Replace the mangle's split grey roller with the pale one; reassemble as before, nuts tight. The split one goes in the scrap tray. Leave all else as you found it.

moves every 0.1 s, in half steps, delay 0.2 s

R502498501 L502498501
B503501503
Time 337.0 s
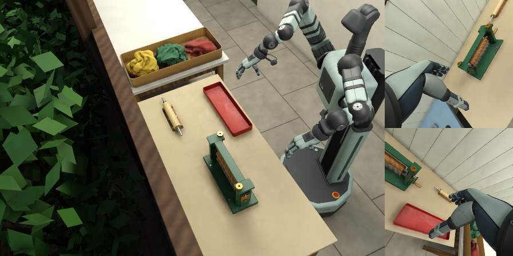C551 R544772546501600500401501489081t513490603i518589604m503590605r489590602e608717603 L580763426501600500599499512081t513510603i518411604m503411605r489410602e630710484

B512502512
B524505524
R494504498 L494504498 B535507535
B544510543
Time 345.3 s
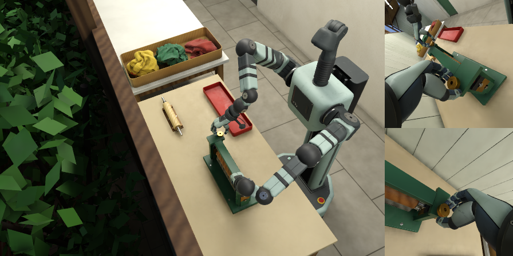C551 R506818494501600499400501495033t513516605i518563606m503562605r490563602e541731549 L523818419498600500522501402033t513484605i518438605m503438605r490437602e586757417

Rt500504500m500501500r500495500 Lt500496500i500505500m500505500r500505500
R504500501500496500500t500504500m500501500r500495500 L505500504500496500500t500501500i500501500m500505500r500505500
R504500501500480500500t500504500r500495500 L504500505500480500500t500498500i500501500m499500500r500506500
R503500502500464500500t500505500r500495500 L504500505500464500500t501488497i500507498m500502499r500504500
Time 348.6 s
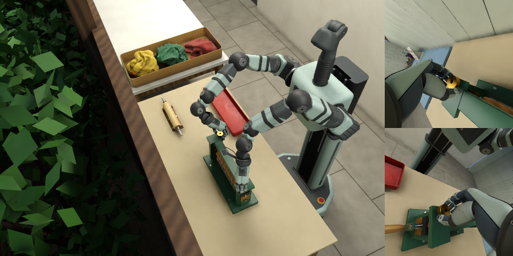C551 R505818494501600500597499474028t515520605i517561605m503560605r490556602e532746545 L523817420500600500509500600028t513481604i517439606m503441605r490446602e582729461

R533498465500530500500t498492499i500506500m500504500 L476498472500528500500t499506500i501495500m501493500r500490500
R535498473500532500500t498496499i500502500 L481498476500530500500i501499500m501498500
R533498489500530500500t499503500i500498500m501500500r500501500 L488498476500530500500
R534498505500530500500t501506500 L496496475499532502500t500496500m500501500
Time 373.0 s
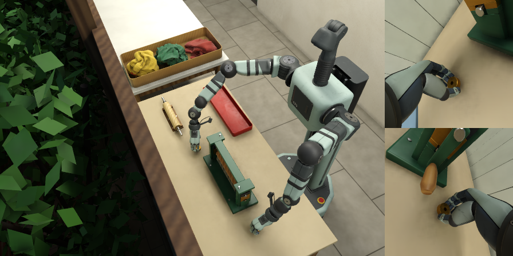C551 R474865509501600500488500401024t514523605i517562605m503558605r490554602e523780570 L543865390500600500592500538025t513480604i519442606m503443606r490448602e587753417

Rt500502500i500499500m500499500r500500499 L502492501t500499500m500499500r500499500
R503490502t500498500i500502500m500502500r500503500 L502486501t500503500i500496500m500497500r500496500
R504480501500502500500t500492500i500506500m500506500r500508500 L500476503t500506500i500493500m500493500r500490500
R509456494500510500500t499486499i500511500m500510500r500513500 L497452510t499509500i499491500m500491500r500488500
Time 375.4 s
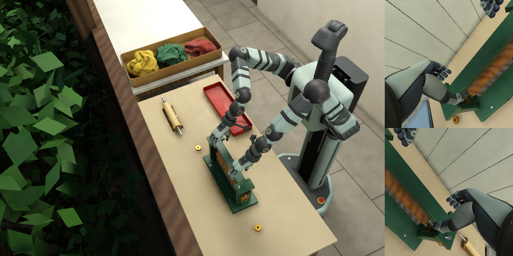C551 R506815478501600500412501453058t513504604i518575605m503575605r489575602e533742551 L524815436500600500595500532058t513496604i518426605m503425605r490425602e596717461

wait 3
L503500500
L501500498
L501500498
hold
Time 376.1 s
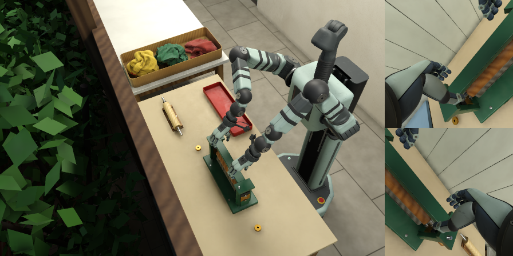C551 R506815477501600500411501454058t513504604i518575605m503575605r489575602e533742551 L523815437500600500595500532058t513496604i518426605m503425605r490425602e595718461

hold
R503512500 L500512500
R503526500499502502500 L500524500500502503500
R503532500 L500530500
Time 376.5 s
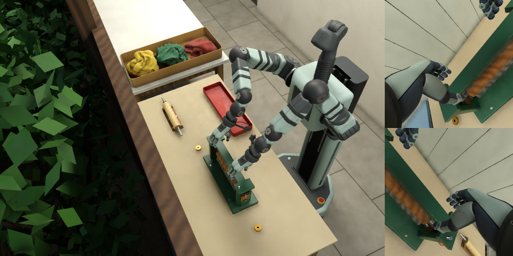C551 R506816477501600500411501454058t513504604i518575605m503575605r489575602e533742551 L523815436500600500595500532058t513496604i518426605m503425605r490425602e595718461

R500526500t500502500i500498500m500498500r500499500 L503526500t500497500i500503500m501502500r500501500
R503518500t500505500i500495500m500495500r500495500 L503518500t500494500i500506500m501505500r500505500
R504512501t500505500i500495500 L502510501
Rt500505500i500495500m500495500r500495500 L503504502t500495500i500505500m500505500r500505500
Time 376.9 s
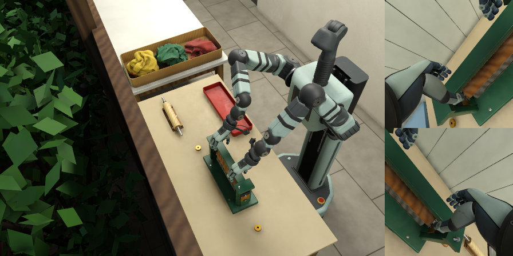C551 R506822477500600500411500455056t513505604i518574605m503574605r489574602e532745549 L523821436499600500595501531056t513495604i518427605m503426605r490426602e592720459

R502500501t500505500i500495500m500495500r500495500 Lt500495500i500505500m500505500r500505500
Rt500505500i500495500m500495500r500495500 Li500505500r500505500
Rt500504500i500495500m500495500r500495500 Lt500496500i500505500m500504500r500505500
Rt500504500i500499500m500495500r500495500 Lt500496500i500499500m500504500r500505500
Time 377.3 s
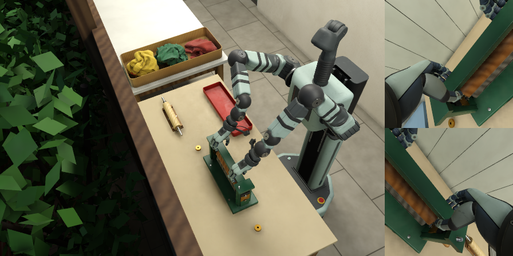C551 R506823477500600500411500455044t513511604i518567605m503567605r490568602e531746549 L523822436499600500595501531043t513488604i518434605m504432605r490433602e591721459

Rt500504500i500501500m500495500r500495500 Lt500496500m500504500r500505500
Rt500504500m500499500r500495500 Lt500501500m500504500r500506500
Rt500509499i500493499m500497499r500498499 Lt500496500i500503500m499500500r500501500
Rt501519496i499487498m500493498r500496499 Lt501485497i500509499m500503499r500503499
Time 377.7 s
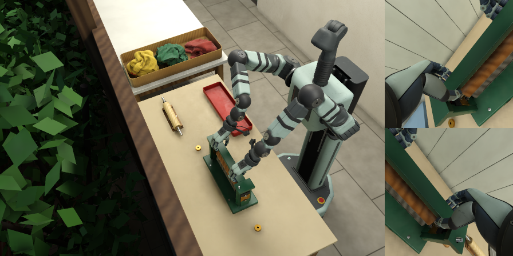C551 R506823477500600500411500455038t513514605i518566605m503564606r490563602e531746549 L523822436499600500595501531038t513486605i518434605m504436605r490437603e591721459

Rt502528492i499483497m501490497r500495499 Lt502474493i499515497m500505498r500505499
Lt502472491i499515497m500507498
Rt502528491i500483496m501489497 Lt502472491i499516496m500509498r500505499
R503496502m500489497 L502496501
R503484502 L500484500r501506498
R503468502 L503468500i500516497
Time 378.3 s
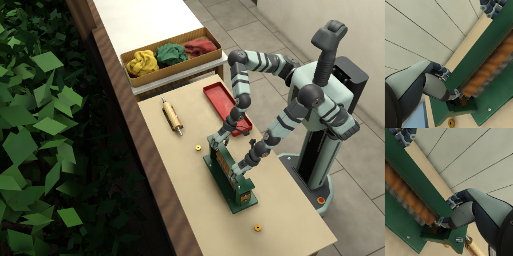C551 R506823477500600500411500455034t513516604i518563605m504563605r489562602e531746549 L523822436499600500595501531034t513484604i517436605m503437605r489438603e591721459

R504448501 L503448500
R511438505e510476510 L512438504500498500500t502472491r500505499
R541444518e510474517 L543446516
R575464533e519462519 L576466531
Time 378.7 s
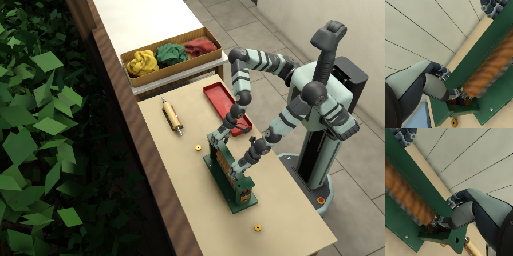C551 R506816477500600500411500455034t513516605i518563605m503563606r489562602e533743550 L523816436499600500595501531034t513484604i518437605m503437605r490439602e594718460

R596498541e525460511 L598498539
R595528540 L594528537e532486501
R570568529 L571568528e487508481
R540596517 L542596514e438534477
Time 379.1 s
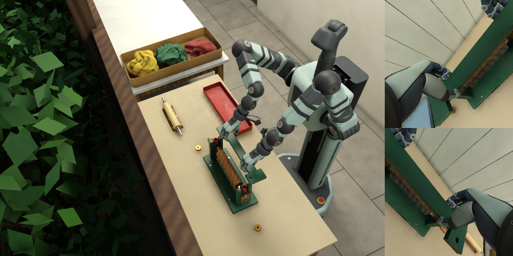C551 R521812483500600499411500455034t513516605i518563605m503562606r489562602e536736553 L538812443499600500595501531034t513484604i518437605m503437605r489438602e605711465

R525614511 L524614508e409556482
R520614510 L520614507e404570479
R523612512 L525612511500500500500e408582460
R526608512 L529606511e415592460
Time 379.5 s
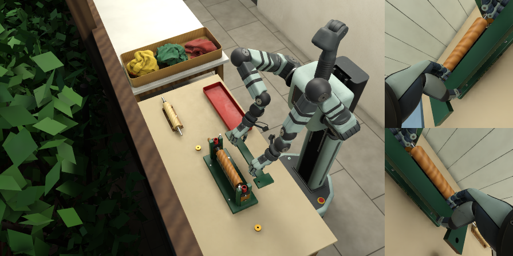C551 R530832487501600500411500455034t514516605i518563605m503562606r489562602e534742547 L546832446500600500595500531034t513484604i518437605m503437605r489438602e597716462

R525602511 L526600509e423596476
R518590509 L518592506e438594477
R512574507 L511574505e457580464
R506558505 L508558506e471566469
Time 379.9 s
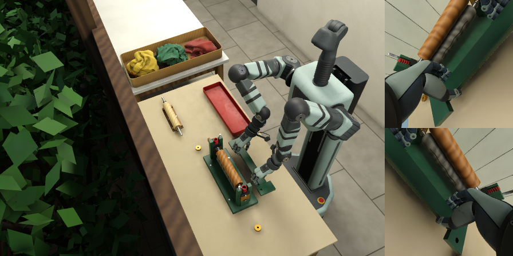C551 R535854489501600500411500455034t514516605i518563605m503562606r489562602e531757536 L551854448499600500595501531034t513484604i518437605m503437605r489438602e579734455

R503538502 L506538502
R503522502 L503522502
R503510502 L503508502
Rt500528491r501495499
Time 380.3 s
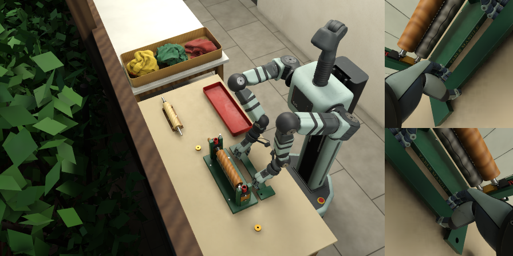C551 R536866489500600500411500455034t514516605i518563605m503562606r489562602e530768532 L552866448499600500595500531034t513484604i518437605m503437605r489438602e572748450

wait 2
Rt500522495i499488498m500492498r500496499 L500498500t500478494i500512497m500506498r500503499
Rt500508499i500496500m500497500r500499500 L500496500t500492499i500504500m500502500r500501500
R502496501t500499500i500501500m500501500r500501500 Lt500501500i500499500m500499500r500499500
R502494501 L502494501
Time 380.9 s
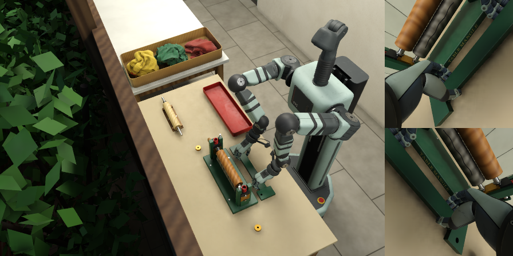C551 R536867489500600500411500455034t513516605i518563605m503562606r490562602e530769532 L552867448499600500595500531034t513484604i518437605m503437605r489438602e571749450

Ri500501500m500501500r500501500 Li500499500m500499500r500499500
R502492501t500500499m500501500r500501500 L502492501t500499500m500499500r500499500
R502486501t500498500i500503500m500503500r500503500 L503486502t500502500i500497500m500497500r500497500
R502474501500498500500t500494500i500505500m500505500r500506500 L502476501500502500500t500506500i500495500m500495500r500494500
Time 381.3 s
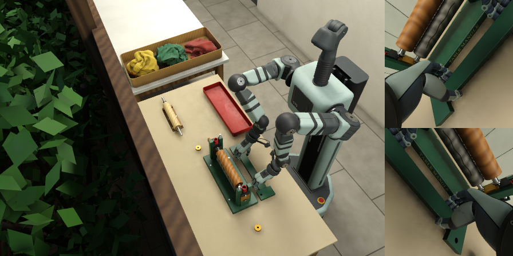C551 R536866489500600500411500455038t513513605i518565605m503564606r490563603e530768532 L552866448499600500595501531038t513487605i518435605m503436605r489437602e571749450

R496456502500488500500t499496500m500504500 L498460496500512500500t500505500m500496500r500495500
R488442503498476499500t499498500i500502500 L494444488500524500500t500502500i500498500m500499500
R482438504498466499500t499501500i500499500 L489440485500534500500i500501500
R479440505500462497500t500501500 L486444485500540500500t500499500
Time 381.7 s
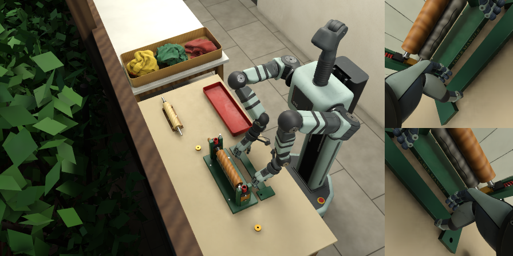C551 R536863489500600500411500454045t513510605i518568606m503567606r490567603e530764534 L552863448500600500595500530045t513490605i518432606m503432605r489433602e574744449

R478442503500460497500 L485446484499542502500t500499500
R478444503498458499500 L487446483499542502500
R478444503498458499500e501488593 L487448483497542500500
R478444503498458499500e505490581 L487448483498540499500
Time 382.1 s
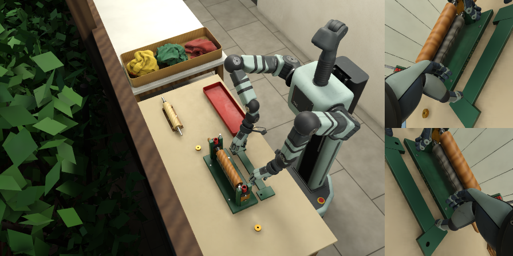C551 R531850490502600499425501434046t513510604i518569606m503569606r490569603e527754554 L549851445500600500600500506046t513490605i518431606m503432605r489431602e586733436

R478444503498458499500e509490566 L486448482500540500500
R478444503500458500500e511488553 L486448482500540500500
R475446504501460498500 L485450479500540500500
R473446503501460498500 L484452478498540499500
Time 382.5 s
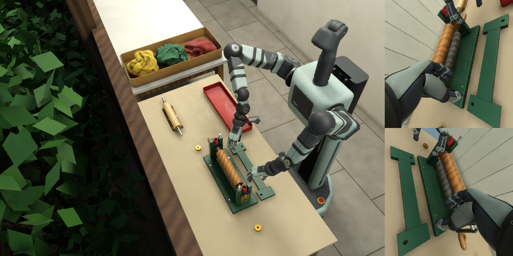C551 R525837490503600499451500413046t513510604i518568606m503569606r490569603e528751572 L546839441499600500596501473045t513490605i518432606m503432605r489431602e596727431

R470448503500460497500 L482454477500540500500
R468450504498460499500 L479456475500540500500
R465450504498460499500 L477458473500540500500
R468452504500458497500 L476462472498542499500
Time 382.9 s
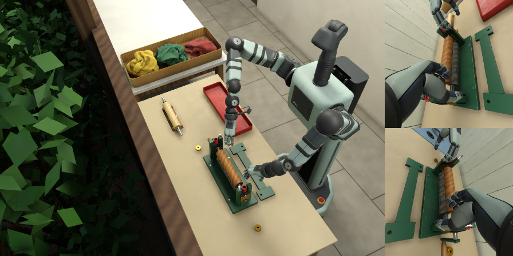C551 R520826491504600500478501402046t513510604i518568606m503569606r490569603e530748579 L542829436499600500584501446045t513490605i518432606m503432605r489431602e601724429

R466454502501458498500 L475466469498540499500
R463462503501460498500 L474470468500540500500
R460480503498464499500 L473476470500536500500
R460500503498468499500 L474482471500532500500
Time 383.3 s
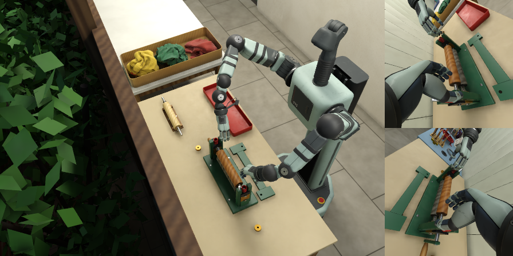C551 R512816491505600500508500400046t513510604i518568606m503569606r490569603e531746578 L537821430499600499565500424045t513490605i518432606m503432605r489431602e601727426

R465510504501474498500 L478486476500528500500
R473510503501478498500 L484490481500522500500
R483506503500486500500 L492492487499514502500
R490504503500490500500 L496494492499508502500
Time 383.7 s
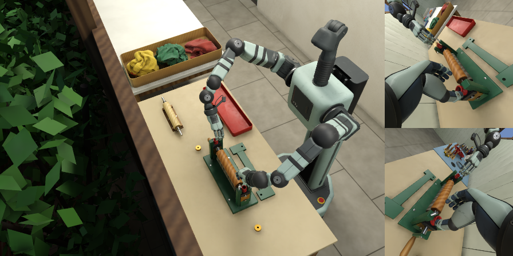C551 R504814492506600501529499404046t513510604i518568606m503569606r490569603e530746570 L531817424499600500547500412045t513490605i518432606m503432605r489431602e597735421

R498500503 L498496499500504500500
hold
hold
hold
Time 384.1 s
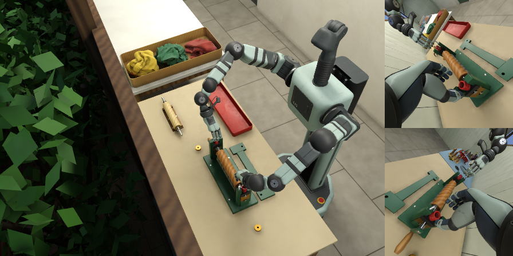C551 R500816492506600502539499408046t513510604i518568606m503569606r490569603e529747566 L529816421499600500538500407045t513490605i518432606m503432605r489431602e595738420

L503498502
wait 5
L502498504
hold
hold
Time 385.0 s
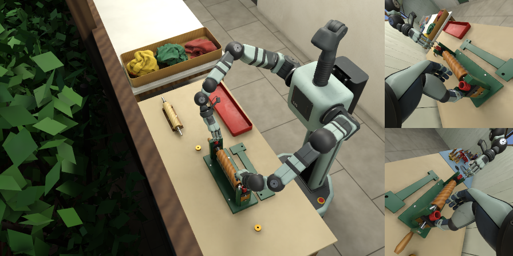C551 R500816492506600502539499408046t513510604i518568606m503569606r490569603e529747566 L529816421499600500538500408045t513490605i518432606m503432605r489431602e595738420

hold
R502520501 L504520505
R502540501501500498500 L504542508
R502558501 L504560508
